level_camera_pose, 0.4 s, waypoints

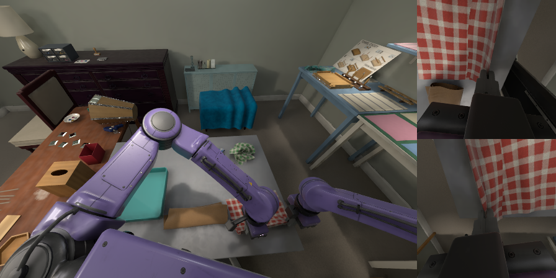R 318 612 118, 1 99 -15, -13 15 98, 4. L 150 610 91, 2 99 -15, 15 -15 -98, 2. Base. Camera 669, 0 75 66, 100 0 0
R579653280501599485487515598004 L538652273502599485515485402002 B500500500

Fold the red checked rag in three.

R579650286502598481487519597006 L537650279502598480515480403000
